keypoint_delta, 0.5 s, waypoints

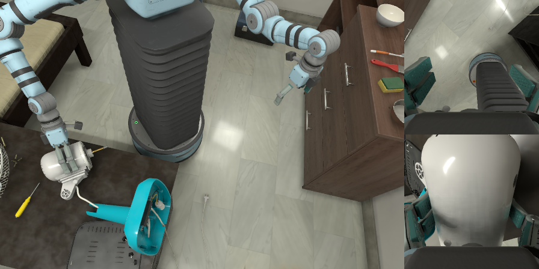R -399 893 348, 22 81 -54, -38 58 72, 105. L 367 684 539, 0 100 0, -84 0 -55, 120. Camera 966, 7 88 48, 100 -9 0

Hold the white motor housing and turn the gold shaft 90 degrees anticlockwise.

R569491576437507490495494496 L501500503500499498500500498
